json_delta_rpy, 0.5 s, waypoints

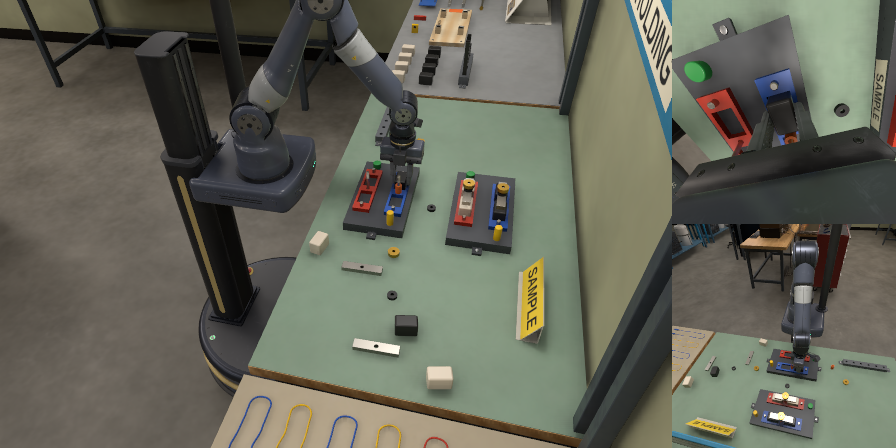R 441 59 896, 0 0 -100, 100 0 0, 31. Base. Camera 631 -1111 1816, -23 70 -67, 96 26 -6

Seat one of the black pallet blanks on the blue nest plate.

{"arm": {"position": {"x": -0.3, "y": -0.5, "z": 0.0}, "grip": 0.42}, "base": {"forward": 0.1, "left": -0.1, "turn_left": 0.0}}
